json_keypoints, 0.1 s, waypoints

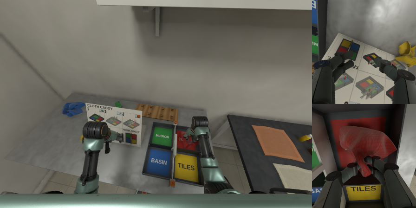R 437 -244 883, 0 0 -100, -17 -98 0, 3, tips 0 -12 147, 12 7 148, -12 9 148. L 383 249 997, 21 0 -98, -17 98 -3, 44, tips 0 31 145, 12 -30 147, -12 -30 146. Base. Head 0 49. Camera 131 0 1620, 66 0 -75, 0 -100 0
{"right": {"points": [436.8, -243.9, 1002.8, 438.6, -233.1, 882.8, 434.7, -255.4, 882.9], "thumb": [0.0, -11.7, 146.8], "index": [11.5, 7.0, 147.8], "middle": [-11.5, 9.2, 147.6]}, "left": {"points": [358.3, 248.8, 1114.1, 377.9, 280.5, 995.6, 388.9, 217.5, 997.8], "thumb": [0.0, 31.2, 145.4], "index": [11.5, -30.0, 146.5], "middle": [-11.5, -29.8, 146.5]}, "base": [0.0, 0.0, 0.000], "head": [0.000, 0.849]}

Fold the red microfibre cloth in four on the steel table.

{"right": {"points": [453.5, -243.3, 1056.5, 455.6, -233.8, 936.4, 452.3, -253.6, 936.5], "thumb": [0.0, 13.8, 133.1], "index": [11.5, -12.7, 138.0], "middle": [-11.5, -10.6, 137.9]}, "left": {"points": [358.5, 248.9, 1114.0, 378.1, 280.6, 995.5, 389.1, 217.5, 997.7], "thumb": [0.0, 31.5, 145.3], "index": [11.5, -30.1, 146.5], "middle": [-11.5, -30.0, 146.4]}, "base": [0.1, 0.0, 0.000], "head": [-0.011, 0.855]}
